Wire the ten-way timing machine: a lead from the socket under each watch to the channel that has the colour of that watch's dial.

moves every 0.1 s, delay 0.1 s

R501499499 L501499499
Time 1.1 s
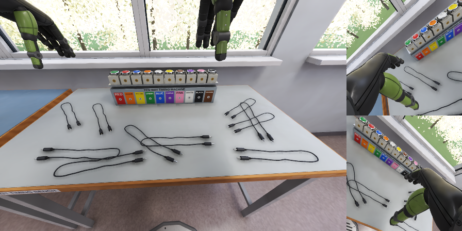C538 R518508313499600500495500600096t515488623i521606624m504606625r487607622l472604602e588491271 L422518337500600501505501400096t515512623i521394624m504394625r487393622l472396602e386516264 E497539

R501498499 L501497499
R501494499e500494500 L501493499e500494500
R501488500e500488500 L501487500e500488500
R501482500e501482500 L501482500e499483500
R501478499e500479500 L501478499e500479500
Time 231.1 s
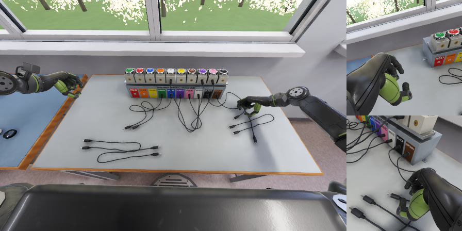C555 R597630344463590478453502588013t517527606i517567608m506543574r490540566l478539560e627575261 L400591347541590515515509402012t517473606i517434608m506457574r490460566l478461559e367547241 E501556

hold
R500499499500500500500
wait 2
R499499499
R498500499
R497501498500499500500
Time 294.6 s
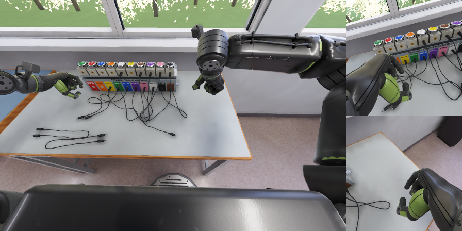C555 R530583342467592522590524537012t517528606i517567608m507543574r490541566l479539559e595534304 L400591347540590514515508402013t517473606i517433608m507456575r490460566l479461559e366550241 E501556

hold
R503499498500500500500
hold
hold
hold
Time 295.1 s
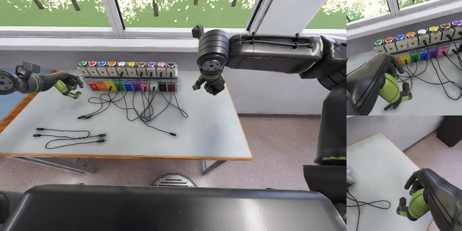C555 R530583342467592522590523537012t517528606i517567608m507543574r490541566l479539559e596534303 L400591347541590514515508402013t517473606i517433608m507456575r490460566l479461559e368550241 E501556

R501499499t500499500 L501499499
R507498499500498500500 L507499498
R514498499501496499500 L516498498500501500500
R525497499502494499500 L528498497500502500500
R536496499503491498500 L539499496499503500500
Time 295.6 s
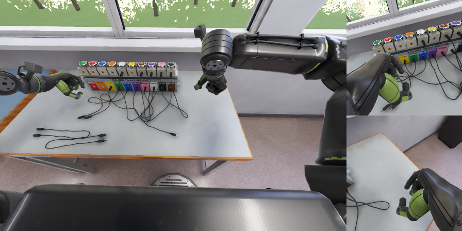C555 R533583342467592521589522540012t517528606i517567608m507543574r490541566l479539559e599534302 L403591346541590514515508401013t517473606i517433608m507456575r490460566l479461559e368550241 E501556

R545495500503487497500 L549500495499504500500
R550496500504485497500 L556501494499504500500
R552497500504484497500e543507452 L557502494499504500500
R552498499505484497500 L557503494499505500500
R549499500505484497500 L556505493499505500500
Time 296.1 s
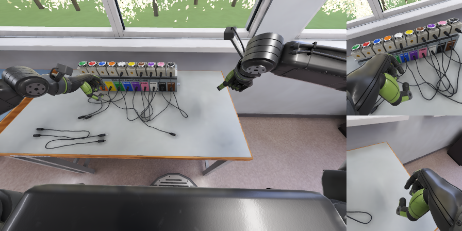C555 R556582342467593519578515561013t517527606i517567608m507543574r490541566l479539559e620538283 L428592344542590509508507401013t517473606i517433608m507456575r490460566l479461559e368551250 E501556

R548501500505483497500 L556506493499505500500
R547503500506483498500 L556507492499505500500e512505539
R545505499506483498500 L555510491499505500500e514504540
R542507499506483499500 L554512489499506500500
R539508500506483499500 L553514487499507500500
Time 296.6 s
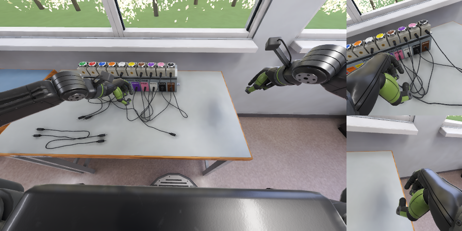C555 R581583343466592518556505583013t517527606i517567608m507543574r490541566l479539559e633546255 L458596340542591504499505400013t517473606i517433608m507456575r490460566l479461559e373553270 E501556

R537508500506483499500 L551517484499507500500
R535511500506483499500 L547522482498507500500
R530511500506485500500 L542527478498508500500
R524510499505487500500 L537531474498508500500
R516507499504490500500 L529535472498508500500e519521515
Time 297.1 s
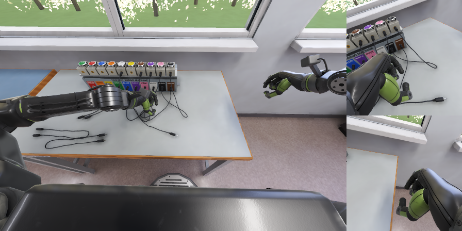C555 R600588343461591516529495596013t517527606i517567608m507543574r490541566l479539559e635550239 L484607331542591495485502401013t517473606i517433608m507456575r490460566l479461559e385561289 E501556

R510504499503494499500 L522539473499509500500
L514538477499508500500
L507535482499505500500
R498498499500500500500 L502526489499503500500
R499498499 L500517494
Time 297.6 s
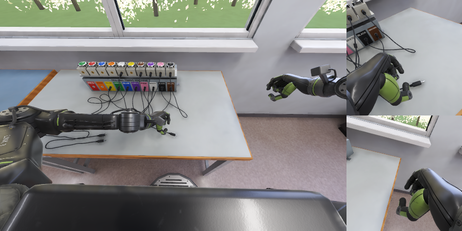C555 R605591343460590516520491598013t517527606i517567608m507543574r490541566l479539559e635550236 L495627318540591487472499404013t517473606i517433608m507456575r490460566l479461559e392574292 E501556

L500508497
hold
hold
hold
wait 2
R497498499 L498499500
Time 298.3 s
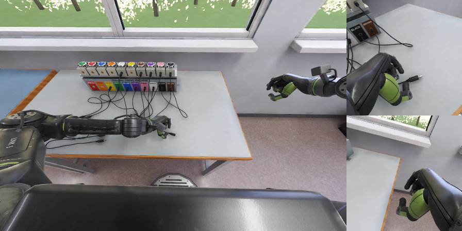C555 R606591343460590516520491598013t517527606i517567608m507543574r490541566l479539559e635550237 L496632317540591486471498404013t517473606i517433608m507456575r490460566l479461559e393577291 E501556

R496498499 L497499501
hold
hold
hold
L500499498
L501500498
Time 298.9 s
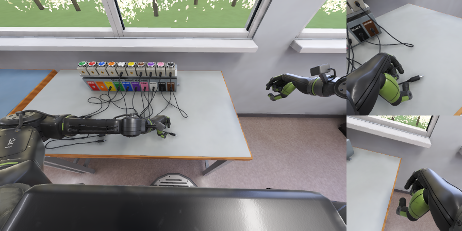C555 R605591343460590516520491598013t517527606i517567608m507543574r490541566l479539559e635550237 L495632317540591486471498404013t517473606i517433608m507456575r490460566l479461559e393577291 E501556

L502501498500501500500
L503501498
L503502498500501500500
L504502498
L504502498501501500500
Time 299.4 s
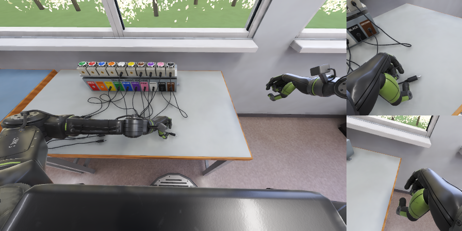C555 R605591343460590516520491598013t517527606i517567608m507543574r490541566l479539559e635550237 L497633317539591485470498405013t517473606i517433608m507456575r490460566l479461559e394578292 E501556

L504502498
L503502498500501499500
L503502498500501499500
L503502498500501500500
L504502498500501500500e505499505
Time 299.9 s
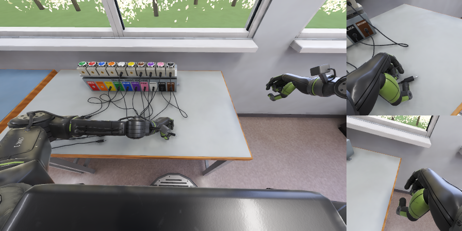C555 R605591343460590516520491598013t517527606i517567608m507543574r490541566l479539559e635550237 L500635316540591485468499405013t517473606i517433608m507456575r490460566l479461559e396580292 E501556

L504502498500501500500
L504502498
L502504497
L500504498
L499504499
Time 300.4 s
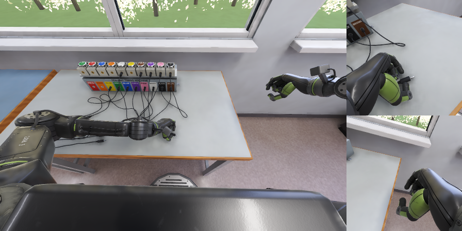C555 R605591343460590516520491598013t517527606i517567608m507543574r490541566l479539559e635550237 L502637315539591485467498406013t517473606i517433608m507456575r490460566l479461559e398580294 E501556

L499504500
L499505499
L499505499
L499505499
L499505499
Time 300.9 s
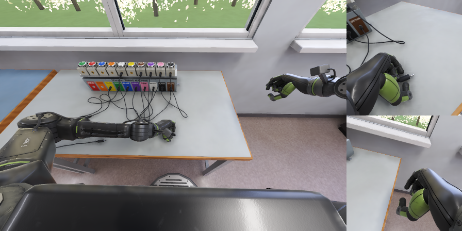C555 R605591343460590516520491598013t517527606i517567608m507543574r490541566l479539559e635550237 L502640316539591485467498406013t517473606i517433608m507456575r490460566l479461559e398582293 E501556

L499504499
L499499499i500500501
hold
hold
L499499499
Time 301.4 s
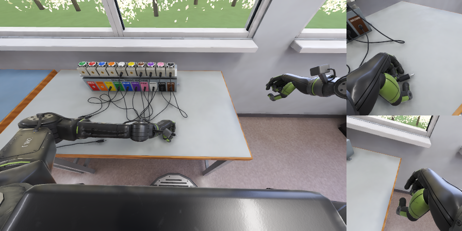C555 R605591343460590516520491598013t517527606i517567608m507543574r490541566l479539559e635550237 L502640316539591485467499406013t517473606i518434608m507456575r490460566l479461559e398583293 E501556

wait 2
L499500499t500495500i500505500
L499501499
Li500505500
L499501499i500505500
Lt500499500i500505500
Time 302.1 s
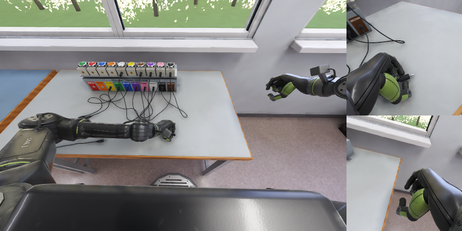C555 R605591343460590516520491598013t517527606i517567608m507543574r490541566l479539559e635550237 L502640316540591485467499406007t517469607i518437608m507456575r490460566l479461559e398583293 E501556

Lt500501500
Lt500504500i501505500
Lt500499499i500502499
L499501498500501500500t501491496i501507496m500500497r500500498l500499498
Lt501484493i502511493r500500497l501500497
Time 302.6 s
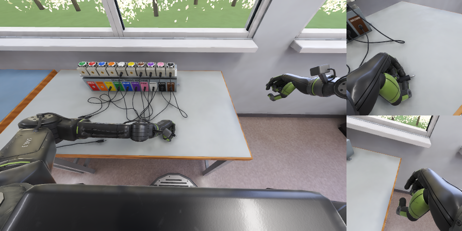C555 R605591343460590516520491598013t517527606i517567608m507543574r490541566l479539559e635550237 L502640316539591485467499406005t518470606i519444607m507456575r490460566l479461559e398583293 E501556

Lt502484492i503513492m500500497
Lt502484492i503514492m500500497r500500497l501499497
Lm500500497r500500497l501500497
Lm500500497
L499500500m500500497r500500497l500500498
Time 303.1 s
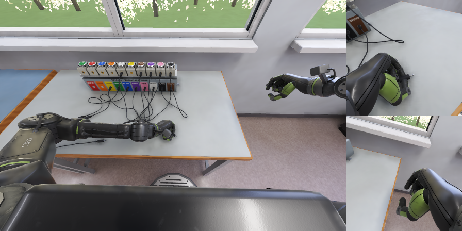C555 R605591343460590516520491598013t517527606i517567608m507543574r490541566l479539559e635550237 L502640316539591485466499406001t518466605i519444607m507456570r490460562l479460555e398583293 E501556

hold
L499499500m500500497r500499497l500499498
L499493500
L499485500500499500500i503515491m500500497r500499498
L499473501500498500500t501489495i502512494m500500497r499499498l500499499
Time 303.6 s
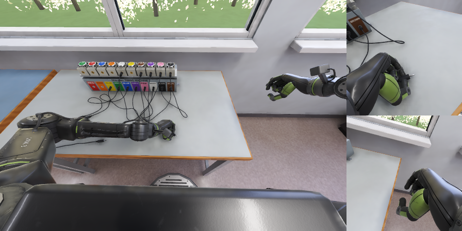C555 R605591343460590516520491598013t517527606i517567608m507543574r490541566l479539559e635550237 L502639316539591485466499406000t518465606i519444607m507456565r491459558l479460552e398582293 E501556

L498463503500496500500t500494497i501507496
L495455508500492500500t500494497i500507496m500499498e500477510
L493451512500488500500t501494497r500499499l500499499e500475511
L491450516500486500500t501493497i501508496m500499500e501476510
L488451519500484500500t501491496i502510495r500498499e502477509
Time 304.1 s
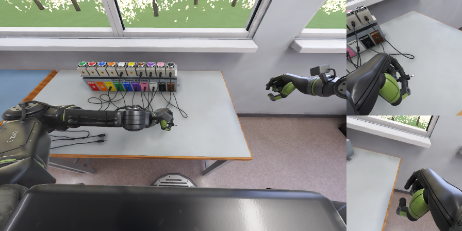C555 R605591343460590516520491598013t517527606i517567608m507543574r490541566l479539559e635550237 L500617320541591490480499402001t517466606i519444607m507455562r490458556l478459551e397573297 E501556

L485453522500483501500t501489494i502511493e502475509
L483456523500482501500t502488493i503512492e502476508
L481460525500481500500t502486492i502514491e502476506
L479463526500481500500t502490495i499510494
L477467526500482501500t501494497i501507497
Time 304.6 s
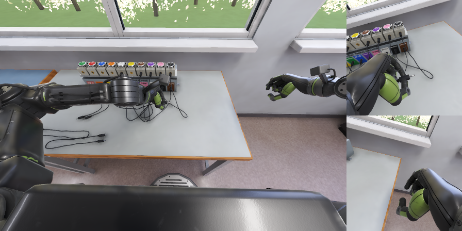C555 R605591343460590516520491598013t517527606i517567608m507543574r490541566l479539559e635550237 L491594333542591504514498401001t517466606i519444607m507455563r490457556l478458550e397560301 E501556

L476472526500482501500
L475476527500481500500
L474480526500481500500
L473484525500481501500
L472487525500481501500
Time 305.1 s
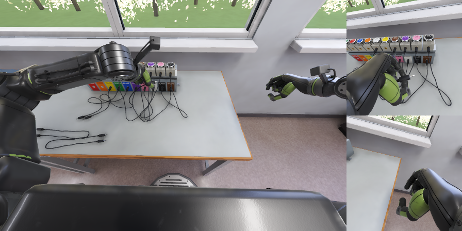C555 R605591343460590516520491598013t517527606i517567608m507543574r490541566l479539559e635550237 L478581349538591517546497411001t517466606i519444608m507455563r490457556l478458550e398553301 E501556

L472492524500481500500e502493502
L472495523500481500500e503495502
L472499521500481501500e503497502
L473503520500481501500e504499503
L474506519500481500500
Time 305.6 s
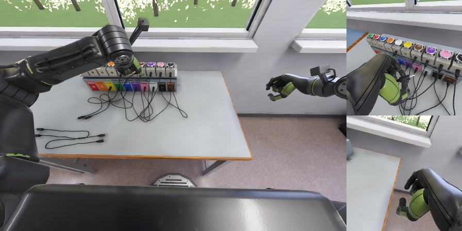C555 R605591343460590516520491598013t517527606i517567608m507543574r490541566l479539559e635550236 L465578361530592527572497430001t517466606i519444608m507455563r490457556l478458550e398550302 E501556

L475509518500481500500
L476513516500481500500
L477517514500481500500
L479520513500482501500
L481522512500482501500
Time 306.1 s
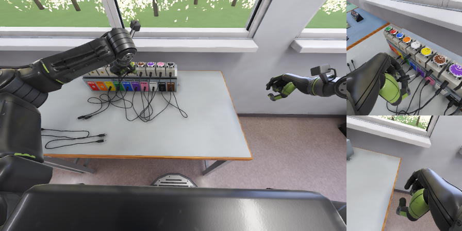C555 R605591343460590516520491598013t517527606i517567608m507543574r490541566l479539559e635550236 L451585372518592536593496463001t517466606i519444608m507455563r490457556l478458550e401552304 E501556

L482525511500481500500
L485527510500482500500e513511507
L488526510500485500500e512509506
L491522511500489500500
L494515510500493500500
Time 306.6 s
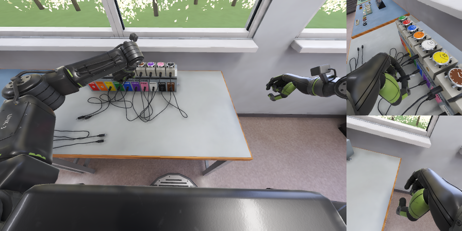C555 R605591343460590516520491598013t517527606i517567608m507543574r490541566l479539559e635550236 L442599378506592538600496493001t517466606i519444608m507455563r490457556l478458550e407558307 E501556

L497508507500496500500
L499503503
hold
hold
hold
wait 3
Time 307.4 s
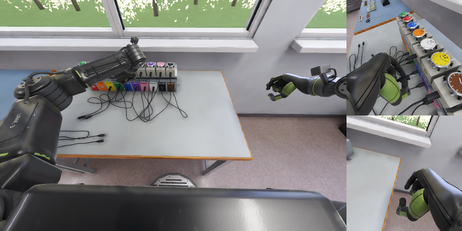C555 R605591343460590516520491598013t517527606i517567608m507543574r490541566l479539559e635550236 L442603381504592538600497498001t517466606i519444608m507455563r490457556l478458550e410560309 E501556

hold
L499500502500498500500
L499501505501497500500
L500501509501496500500
L500501511501495500500
L500500511
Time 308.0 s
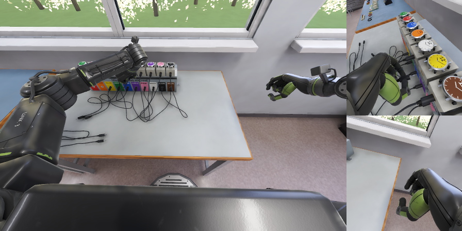C555 R605591343460590516520491598013t517527606i517567608m507543574r490541566l479539559e635550236 L442604385502592539600497503001t517466606i519444608m507455563r490457556l478458550e413560310 E501556

L500500509
L499499507500499500500
L499499505
L499499504
L499499503
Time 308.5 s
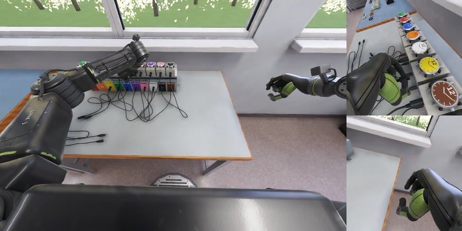C555 R605591343460590516520491598013t517527606i517567608m507543574r490541566l479539559e635550236 L442604389501592539600497506001t517466606i519444608m507455563r490457556l478458550e418560312 E501556

hold
Lt502492496i502509494
Lt502491495i502511493
Lt503489494i503512492
Lt503487493i503513491
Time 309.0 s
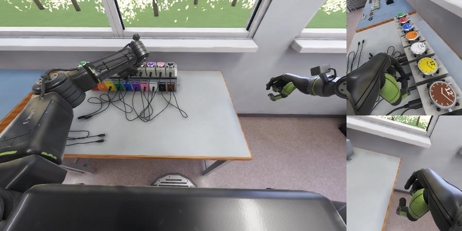C555 R605591343460590516520491598013t517527606i517567608m507543574r490541566l479539559e635550236 L442604390501592539600497506001t517466606i519444607m507455563r490457556l478458550e419560313 E501556

L499499500t503483490i504517488l500500501
L499499503500499500500t504476485i505522483
L499500506500497500500t504476484i505522482
L499500507500497500500t504474483i506524481
L500499507501497500500
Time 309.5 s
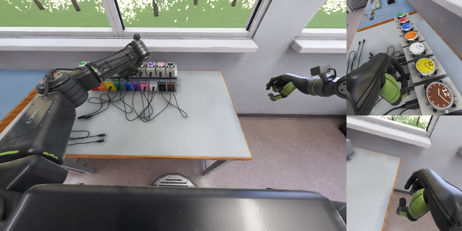C555 R605591343460590516520491598013t517527606i517567608m507543574r490541566l479539559e635550237 L442604391500592539600497508001t517465606i519444607m507455563r490457556l478458551e421560313 E501556

L500498506501496499500t505475484
L500499505
L500499505500498500500
hold
L499499506
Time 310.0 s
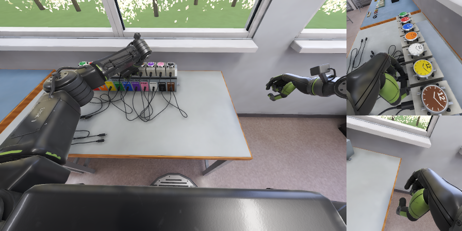C555 R605591343460590516520491598013t517527606i517567608m507543574r490541566l479539559e635550237 L442604393498592539599497513000t515464606i519444608m507455563r490457556l478458551e425560315 E501556

hold
hold
L500499506t507475483i506524482
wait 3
L499500499t504486492i503514492
L500500498t500501500i500501500
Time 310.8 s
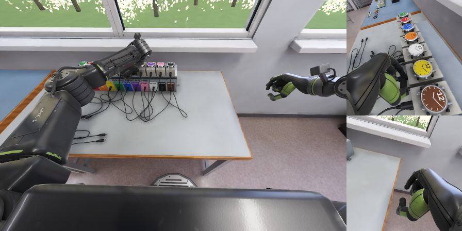C555 R605591343460590516520491598013t517527606i517567608m507543574r490541566l479539559e635550238 L442604394498592539599497513000t514464606i519444608m507455563r490457556l478458551e426560316 E501556

L500500498t500502500i500498500
L500499498t499504501i499496500
L500497495500502499500t500509500i499491499m500501503r500501502l500501501
L500492490500503499500t502509500i499491499m500501506r500503503l501502505
L499486482500506499500t502504500i499493500r500501505l500501503
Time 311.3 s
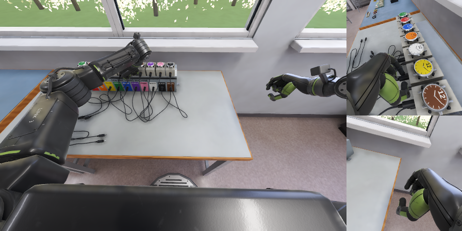C555 R605591343460590516520491598013t517527606i517567608m507543574r490541566l479539559e635550236 L442603391499592540599496511010t514471606i518437607m507455564r490457557l478459552e423560314 E501556

L499482475500508498500i500498500m500500506r500501503l501502504
L499483467500511497500t501498500i500501500m499500506r500499504l501502503
L500486464500513496500i500502500r500501505e464498482
L501493465500513495500t501499500m500501503r500501505l500500502e466498481
L502497470499512495500
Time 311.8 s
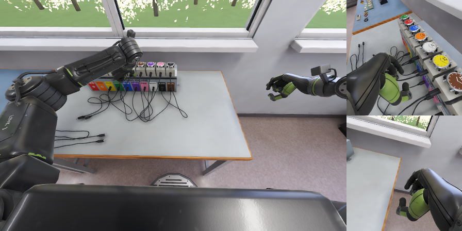C555 R605591343460590516520491598013t517527606i517567608m507543574r490541566l479539559e635550236 L443596376511591539599492492013t517473606i517434607m506456573r490459564l479462557e407559307 E501556

L502500478499509496500m500500501l500500501
L501501486499505497500l501500502
L500501493
hold
hold
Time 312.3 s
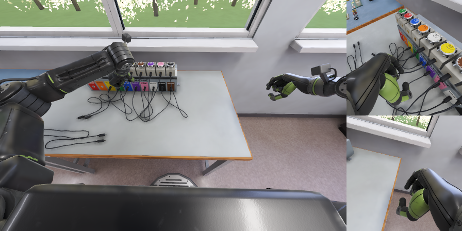C555 R605591343460590516520491598013t517527606i517567608m507543574r490541566l479539559e635550236 L445596368519591537597487482012t517472606i517434607m506456574r490460566l479461560e399559301 E501556

L499499499
B500504500
B500510500
B500518500
B500526500
B500534500
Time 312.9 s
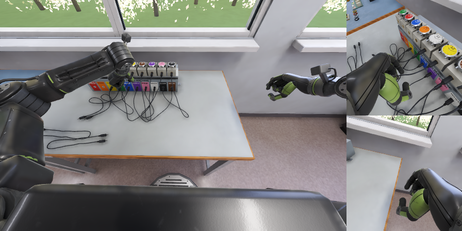C555 R604591343460590516520491598013t517527606i517567608m507543574r490541566l479539559e634550236 L444596368519591537597487482012t517472606i517434607m506456574r490460566l479461560e397559301 E501556

B500541500
B500546500
B500551500
B500556500
B500561500
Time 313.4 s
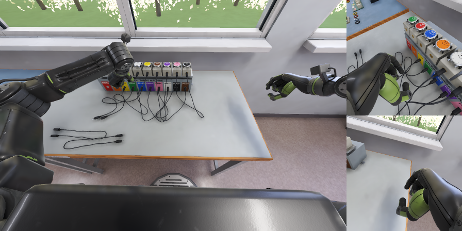C555 R604590343460590516520491598013t517527606i517567608m507543574r490541566l479539559e635550237 L444596368519591537597486482012t517472606i517434607m506456574r490460566l479461560e398559301 E501556

B500564500
B500567500
B500569500
B500570500
B500571500
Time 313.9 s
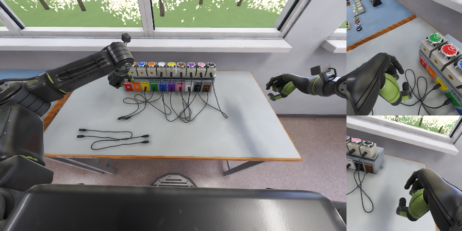C555 R605590343460590516520491598013t517527606i517567608m507543574r490541566l479539559e635550236 L444596368519591537597486482012t517472606i517434607m506456574r490460566l479461560e398559301 E501556

B500570500
B500569500
B500566500
B500564500
B500560500
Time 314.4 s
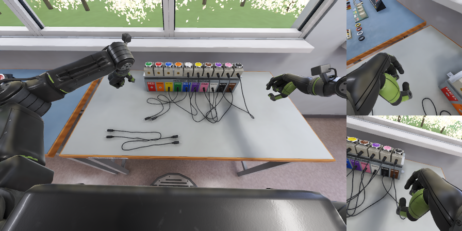C555 R605591343460590516520491598013t517527606i517567608m507543574r490541566l479539559e636550236 L445596368520591537597486482012t517472606i517434607m506456574r490460566l479461560e399559301 E501556

B500555500
B501550500
B501544500
B500538500
B500531500
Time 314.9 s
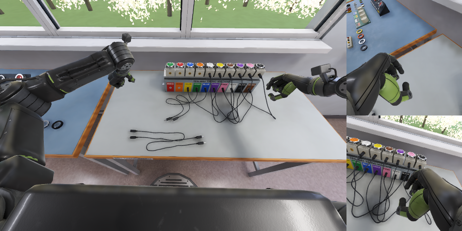C555 R605590343460590516520491598013t517527606i517567608m507543574r490541566l479539559e636550236 L445596368520591537597486482012t517472606i517434607m506456574r490460566l479461560e400559302 E501556

B500524500
B500516500
B500508500
hold
hold
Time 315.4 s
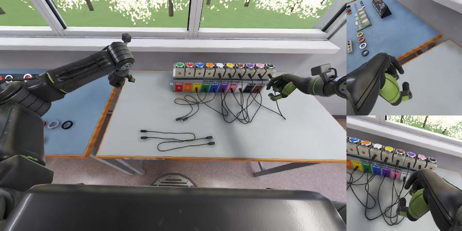C555 R605590343461590516520491598013t517527606i517567608m507543574r490541566l479539559e636550236 L445596368520591537597486482012t517472606i517434607m506456574r490460566l479461560e400559301 E501556

hold
hold
hold
hold
hold
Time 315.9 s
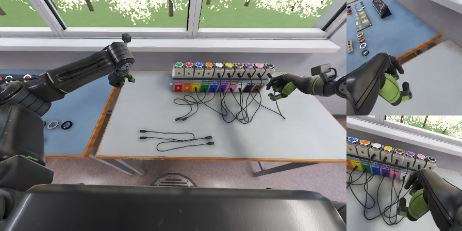C555 R605591343460590516520491598013t517527606i517567608m507543574r490541566l479539559e635550236 L444596368519591537597487482012t517472606i517434607m506456574r490460566l479461560e398559301 E501556

hold
hold
R493499498t499490501i499512500 L497498498500502500500i500499500
R485498497t497483509i498518509 L494496497500505501500
R472498496500499500500t497483509 L490493495501508501500
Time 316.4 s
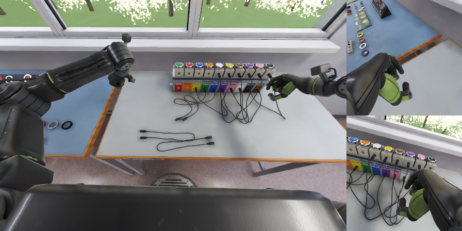C555 R604591343460590516520491598015t517526607i517569608m507543574r490541566l479539559e635550236 L444596368520591536597487481012t517472606i517434607m506456574r490460566l479461560e398559301 E501556

R462499494 L486491493501512502500
R452499493499499500500 L482490492501515502500
R446499493499499500500 L480490491502517502500
R443500493500498500500t501500500 L479491490502519502500
R444501492 L479492490502519502500
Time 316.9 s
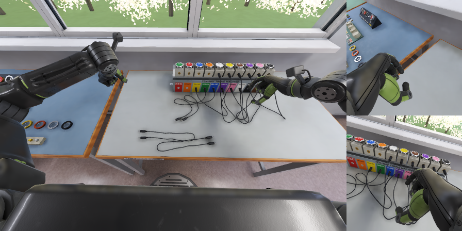C555 R583591340460590514518492598040t514509616i515585617m507543574r490541566l479539559e635550242 L437592365524591533591491459012t517472606i517433608m506456574r490460566l479461560e388557292 E501556

R444501492499499500500 L478493489502518502500
R444501492499499500500e490496540 L477494489502518502500
R445502492499498500500e488496544 L477495489502518502500
R445502493e484498548 L477496489503518502500
R445504493499499501500e478499551 L476498488503518502500
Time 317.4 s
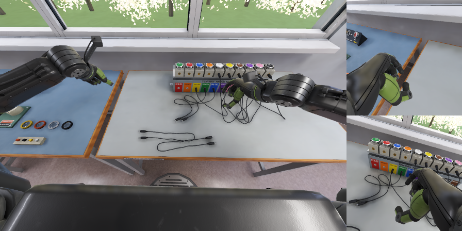C555 R553592337460591512515493599040t515509616i515585617m507543574r490541566l479539559e632549261 L426589359531591527572497430012t517472606i517433608m506456574r490460566l479461560e375555274 E501556

R444504492499498501500 L475499487503519501500
R445504492 L475500487503519501500
R446505492499498500500 L474500487503518501500
R445507492499498500500e456504550 L474501487503518501500
R446508493499498500500e451504545 L474502487504519501500
